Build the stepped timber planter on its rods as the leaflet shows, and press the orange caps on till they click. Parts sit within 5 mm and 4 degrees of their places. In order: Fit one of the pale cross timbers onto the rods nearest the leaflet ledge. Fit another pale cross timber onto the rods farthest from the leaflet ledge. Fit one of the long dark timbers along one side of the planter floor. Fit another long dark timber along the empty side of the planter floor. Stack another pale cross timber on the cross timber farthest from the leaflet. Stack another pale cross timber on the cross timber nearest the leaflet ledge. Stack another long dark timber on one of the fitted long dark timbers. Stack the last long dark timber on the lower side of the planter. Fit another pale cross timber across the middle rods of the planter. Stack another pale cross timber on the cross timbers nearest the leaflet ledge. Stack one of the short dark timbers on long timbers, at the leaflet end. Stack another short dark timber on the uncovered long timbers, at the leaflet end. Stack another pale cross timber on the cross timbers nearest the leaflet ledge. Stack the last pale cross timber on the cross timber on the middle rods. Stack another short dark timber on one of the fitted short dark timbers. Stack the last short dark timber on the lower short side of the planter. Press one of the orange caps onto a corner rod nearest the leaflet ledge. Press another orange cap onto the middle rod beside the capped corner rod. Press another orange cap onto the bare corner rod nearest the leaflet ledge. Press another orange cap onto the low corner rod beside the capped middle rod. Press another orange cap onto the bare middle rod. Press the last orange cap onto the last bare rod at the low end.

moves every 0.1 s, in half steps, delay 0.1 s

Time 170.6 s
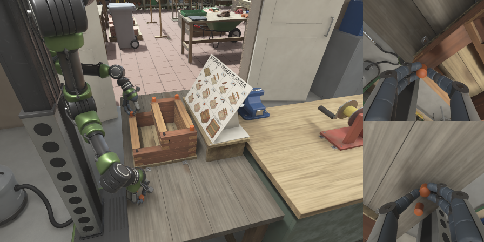C536 R460694389506599510449512415011t500486645i512516646m488513646e402614436 L432671508498600499586501449009t500513643i512488645m488486646e334600515

Ri500474488m500475487 L498496501
Rt500528483m500474487 L498494501
Ri500473487
hold
hold
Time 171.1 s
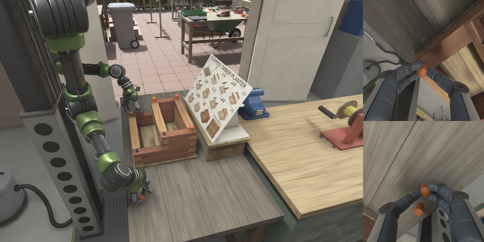C536 R461694389506599510449512415009t500489643i512516646m488513646e402614436 L432671509497600499586502449009t500513644i512488645m488486646e334600515

R501478502 Lt500484493i500513495m500515495
R504452503504500503500 L498494501t500499500i500501500m500501500
R513418507508502507500 L498492501t500501500i500499500m500499500
R526400511517508514500 L500488500t500502499i500498499m500498499
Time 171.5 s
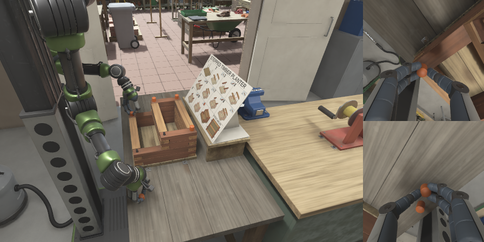C536 R461689390505599511449512415009t500489643i512516646m488513646e401614437 L432670509497600499586502449012t500515645i512487646m488485647e334599515

R549402519529514523500 L501476502t500502499i500496499m500496499
R566420525541520532500 L506460506501500502500t500508500i500491500m500491500
R579442532548522537500 L520436523506498506500t500510501i500489501m500491500
R585460533553524537500t500527485 L537420541509496511500
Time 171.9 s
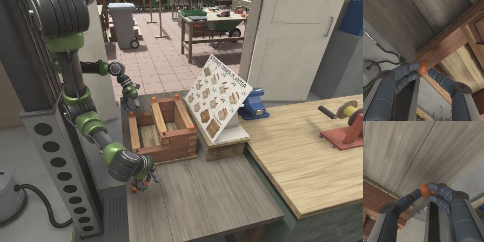C536 R470673394492596529439518423009t500489643i512516646m488513646e406618425 L433665510497600500586502449024t500521644i512481646m488479646e335600513

R586472535556524535500 L554420568513494516500t500504501m500497500
R586476535557526533500 L567432588514492517500
R584476536559526529500 L574444605516492516500
R584472540560526526500 L572454613512494514500
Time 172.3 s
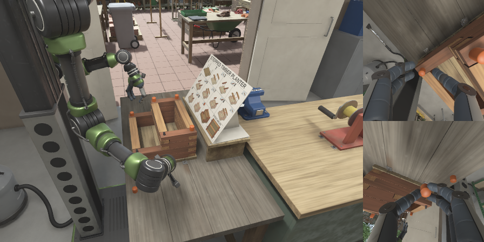C536 R484667401480577560424526441009t500488644i512516646m488513646e419620411 L442652522488599507587513453035t500527645i512475646m488474646e354611507

R583466550561526523500 L567462621508498507500
R582460562556524519500 L560472625501502497500
R566448582535516513500 L551484629493504488500
R544440599509504504500 L540498631487508480500
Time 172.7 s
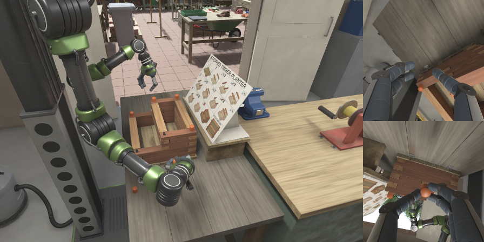C536 R498661409481551584414531461009t500488644i512516646m488513646e426620406 L453646540485598510587518455035t500527645i512475646m488474646e373617508

R510440600479492491500 L531524618486508478500
R480446589456484483500i500472486 L522548598487508480500
R459456571444478476500 L513560561490504487500
R450462558442476473500 L506556531
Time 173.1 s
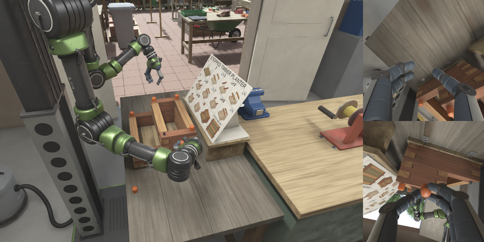C536 R503652425479556580415530457009t500488644i512516646m488513646e421620410 L460649561497600502586504450035t500527645i512475646m488474646e388620512

R447468550442474470500 L500538509
R448470547444474469500
R448472547446476468500
R447474548448476465500
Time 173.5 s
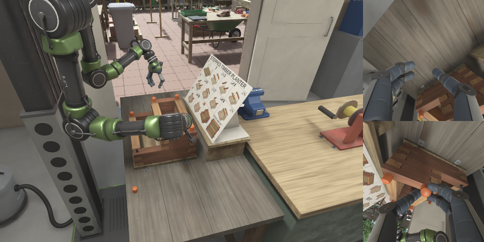C536 R494646435481584551428524434009t500488644i512516646m488513646e409619413 L461657565499600500586500449035t500527645i512475646m488474646e389620513

R447476548450476464500
R449482544455476463500
R460500531466482471500
R474520519479488479500
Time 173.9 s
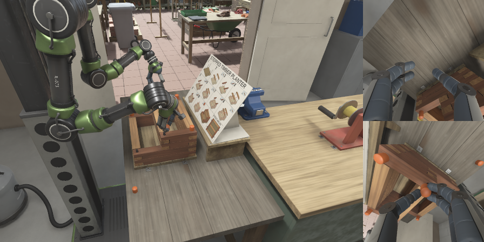C536 R484642444499599517445513417009t500488644i512516646m488513646e393616405 L461657565499600500586500449035t500527645i512475646m488474646e389620513

R486522508490494490500
hold
Rt500526486i500472485m500474486
hold
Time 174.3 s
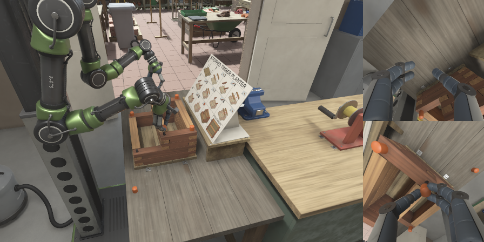C536 R482645445505599510449511414009t500488644i512516646m488513646e390615402 L461657565499600500586500449035t500527645i512475646m488474646e389620513

R498500501502500499500
hold
hold
hold
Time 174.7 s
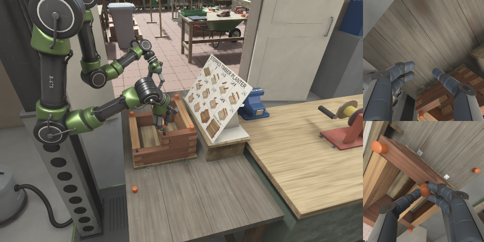C536 R482645445505599510450512414009t500488644i512516646m488513646e390615402 L461657565499600500586500449035t500527645i512475646m488474646e389620513

hold
hold
R497500499
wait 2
R497500499495500503500
R497502499492500507500
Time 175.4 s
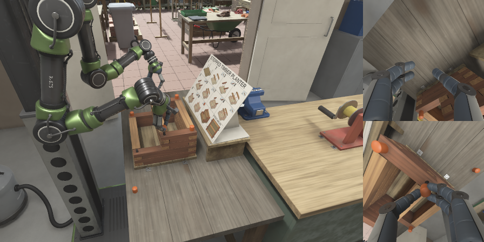C536 R482646445505599510450511414009t500488644i512516646m488513646e390615402 L461657565499600500586500449035t500527645i512475646m488474646e389620513

R499508498492500507500
R499514498494500506500
R499520498
R497522499
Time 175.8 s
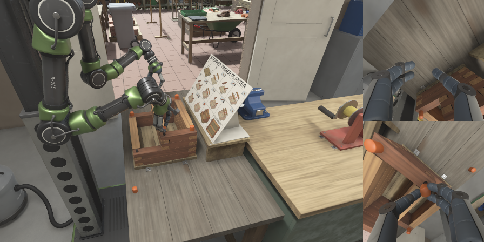C536 R482648445501600505449505414009t500488644i512516646m488513646e393615402 L461657565499600500586500449035t500527645i512475646m488474646e389620513

R497526499
R497532499
R497534499
R497534499
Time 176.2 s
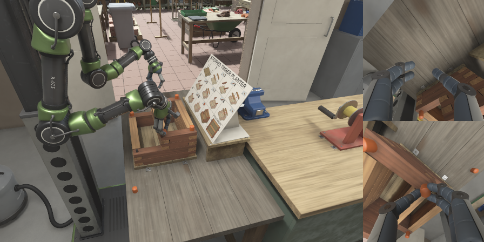C536 R482651445501600505449505414009t500488644i512515645m488512645e392615401 L461657565499600500586500449035t500527645i512475646m488474646e389620513

R497534499t500530482i500476489m500476488
R497530499
R497520499
R497508499
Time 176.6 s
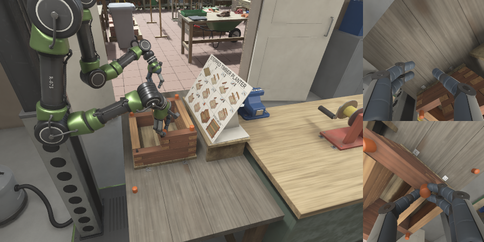C536 R482652445502600505449506414009t500488644i512516644m488512645e392615401 L461657565500600500586500449035t500527645i512475646m488474646e389620513

R497500499
R497494499
hold
hold
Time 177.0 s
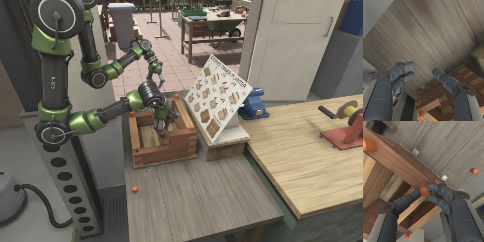C536 R482652445501600505449505414009t500488644i512516645m488512645e392615401 L461657565499600500586501449035t500527645i512475646m488474646e389620513

hold
R497494499
R497492499
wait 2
R497490499t500523488i500481493m500481492
Rt500508497i500493498m500493498
R497488499t500499500i500501500m500501500
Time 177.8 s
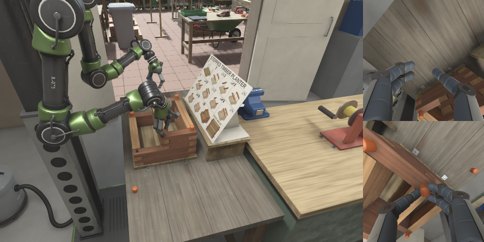C536 R482651445501600505449505414011t500487644i512516646m488513646e392615401 L461657565499600500586501449035t500527645i512475646m488474646e389620513

R497484499t500498499i500502499m500502499
R497470499t500498499i500503499m500503499 L497500499499502498500
R501460493499500498500t500497500i500503500m500503500
R514462467495502498500t500490501i500508501m500510501
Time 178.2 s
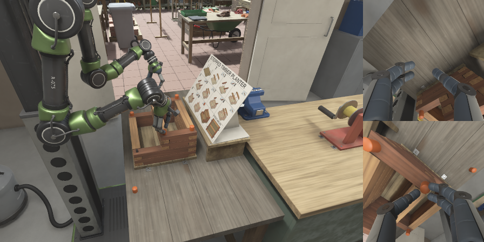C536 R482648445501600506449505414015t500485644i512519645m488515646e393615401 L461657565500600500586500449035t500527645i512475646m488474646e389620513

R526472435490506499500t500490502i500506501
R530494406484508500500t500492501m500507500
R527514387483508503500t500496501m500504500
R515530378484506504500t500498500
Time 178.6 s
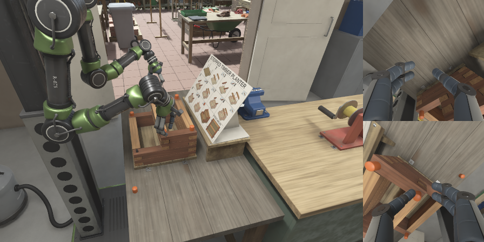C536 R486644433502600499447500416033t500475645i512525646m488524646e395616406 L461657565500600499586500449035t500527645i512475646m488474646e389620513

R504536375487506505500
R495536375487506505500t500499500i500501500
R488536374486508503500
R479534375486508503500
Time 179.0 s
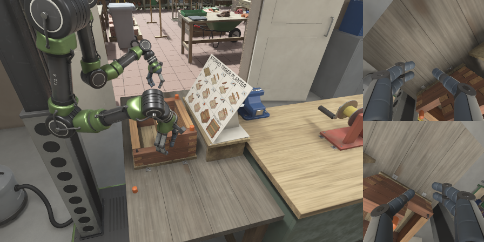C536 R487651408499600491443491418035t500473645i512525646m488526646e396617415 L461657565500600499586500449035t500527645i512475646m488474646e389620513

R472536376488508502500
R469536378487508501500
R466538377485508497500
R459538381485508497500
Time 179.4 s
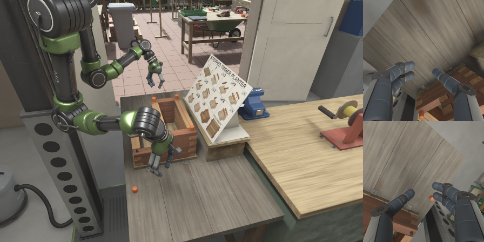C536 R483657386498599483439486422035t500473645i512526646m488526646e399617422 L461657565500600499586500449035t500527645i512475646m488474646e389620513

R449540384486508496500
R440540392486506496500
R430544406486504496500
R426552457492494498500
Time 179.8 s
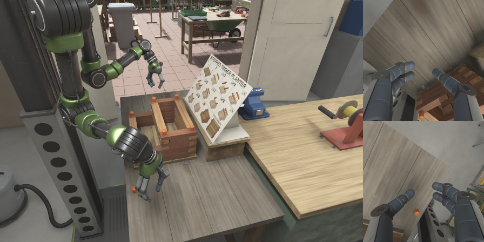C536 R475663368500597477435482426035t500473645i512526646m488526646e402617427 L461657565500600499586500449035t500527645i512475646m488474646e389620513

R424560515501484497500
R431562566510478497500
R439556593513478495500 L498498501
R447552607514482492500
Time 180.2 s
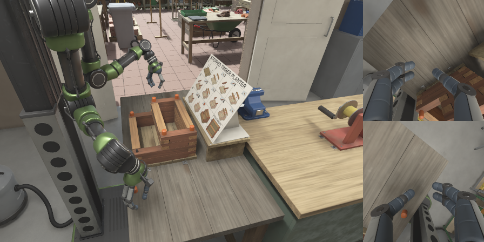C536 R462673371504598479442485420035t500473645i512526646m488526646e400614437 L461657565500600499586500449035t500527645i512475646m488474646e389620513

R452550611515486490500
R459542603514490488500
R465534590512494489500
R473524570509498491500
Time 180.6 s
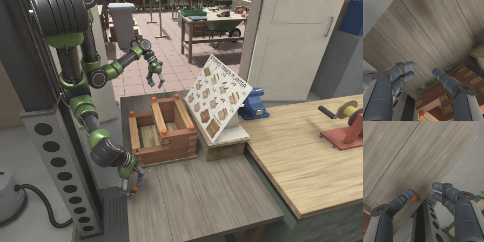C536 R454682391512599488449495414035t500473645i512526646m488526646e393606450 L461657565500600499586500449035t500527645i512475646m488474646e389620513

R481518552507500492500
R489510529504500495500
hold
hold
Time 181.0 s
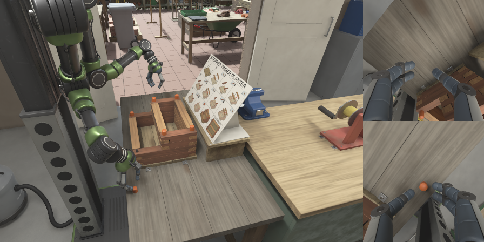C536 R451685400516598491449500414035t500473645i512526646m488526646e390601458 L461657565500600499586500449035t500527645i512475646m488474646e389620513

hold
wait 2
R501512497t500505500i500496500m500496500
R501524497
R501536497501500502500t500505500m500496500
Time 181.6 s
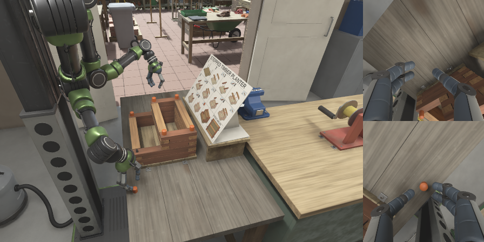C536 R451685399516598491449500414034t500474645i512525646m488525646e391601458 L461657565500600499586500449035t500527645i512475646m488474646e389620513

R500540500t500505500i500496500m500496500
R500536500t500505500i500496500m500496500
R499528498t500505500m500496500
R499516498t500505500i500496500m500496500
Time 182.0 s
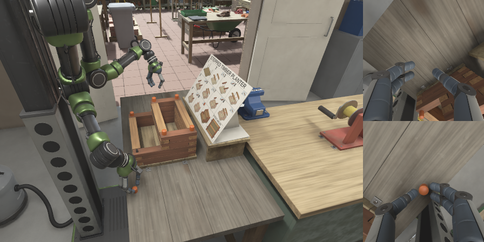C536 R451692399515599492449500414021t500482645i512520646m488519646e391603455 L461657565500600499586500449035t500527645i512475646m488474646e389620513

Rt500505500i500496500m500496500
Rt500505500m500496500
Rt500501500i500501500m500501500
Rt500512495i500491497m500491497
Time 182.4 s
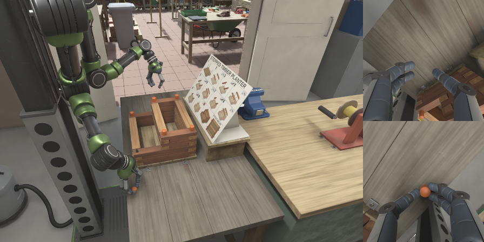C536 R451694399515599492449500414014t500485646i512517646m488517647e391604455 L461657565500600499586500449035t500527645i512475646m488474646e389620513

Rt500524487i500481492m500481492
Rt500531480i500474488m500474487
Rt500529482
Ri500473487m500474487
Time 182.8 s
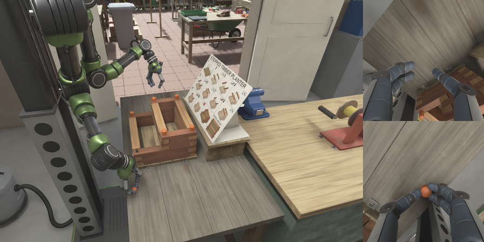C536 R451694399515599492449500414009t500490643i512517646m488515646e391604455 L461657565500600499586500449035t500527645i512475646m488474646e389620513

R501496497t500527484
R503480494
R511460483499504498500
R535450456501514497500
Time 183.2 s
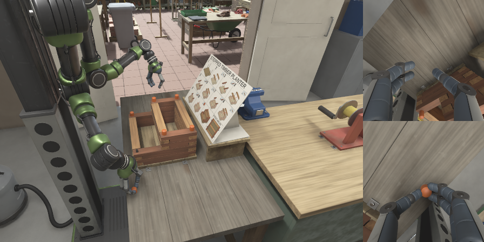C536 R452692399515599492449500414009t500490643i512517646m488515646e391603455 L461657565500600499586500449035t500527645i512475646m488474646e389620513

R561448428502526495500
R580446413505532493500
R589442412507536487500
R591436417507536484500
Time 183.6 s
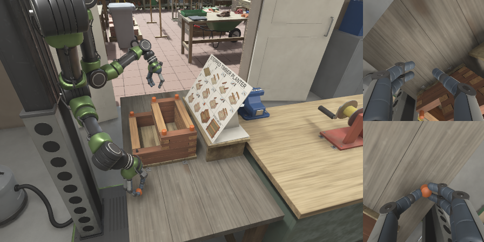C536 R463682387517598491436503423009t500490643i512517646m488515646e395609446 L461657565500600499586500449035t500527645i512475646m488474646e389620513

R590432423509538479500
R589426430510536476500
R590420439512534473500
R594416455511524474500
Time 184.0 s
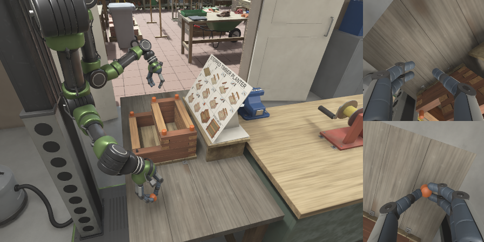C536 R477672375525596491423514438009t500490643i512517646m488515646e400613439 L461657565500600499586500449035t500527645i512475646m488474646e389620513

R595418477507510476500
R593432519495488482500t500526485
R589448562483468486500
R582462594474456489500
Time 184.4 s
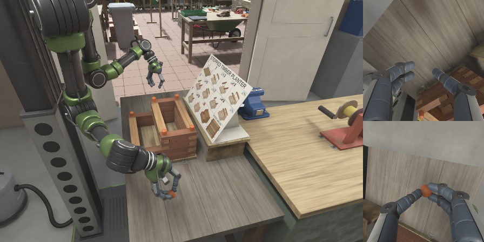C536 R497657372538592492423527442009t500490643i512517646m488515646e402616428 L461657565500600500586500449035t500527645i512475646m488474646e389620513

R576468609469452490500
R570470614466452489500
R565470617466454484500
R557468619467458482500
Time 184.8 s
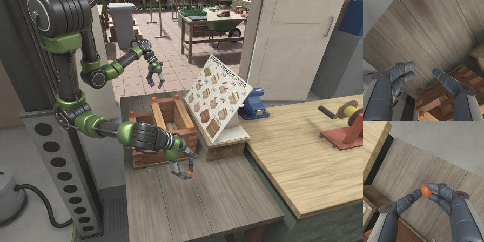C536 R509651388545588488441519422009t500490643i512517646m488515646e399617422 L461657565500600499586500449035t500527645i512475646m488474646e389620513

R549466621470458478500
R539464625473460476500
R530460628475460475500
R514460629477462474500
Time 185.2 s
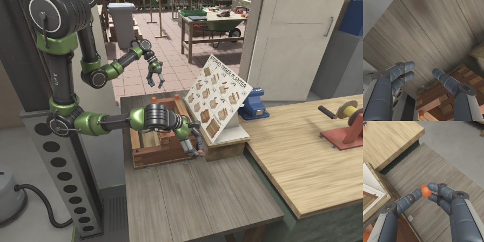C536 R520644413561578485467507406009t500490643i512517646m488515646e396617411 L461657565500600499586500449035t500527645i512475646m488474646e389620513

R495464624475462475500
R453484597474466482500i500472486m500473487
R411506566470472491500
R378522531470480499500
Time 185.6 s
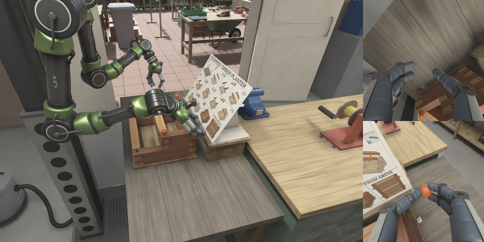C536 R518639433573567487488494401009t500490643i512516646m488515646e390615402 L461657565500600499586500449035t500527645i512475646m488474646e389620513

R365522508470482500500
R362514490472482499500
R363508480475482500500
R369514470482488508500
